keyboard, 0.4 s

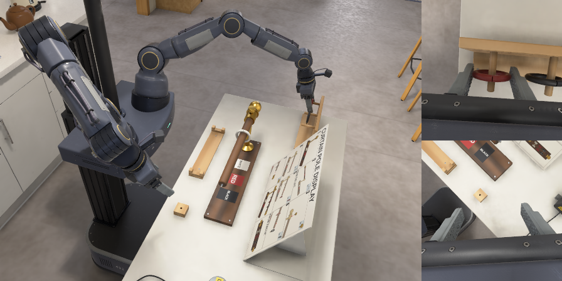R -115 760 650, 43 87 26, 51 0 -86, 90. L 456 933 1227, 32 94 -11, -33 0 -94, 55. Base. Camera 1022, 2 68 73, 100 -3 0

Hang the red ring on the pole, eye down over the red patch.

L> a15 r10 w4 x2
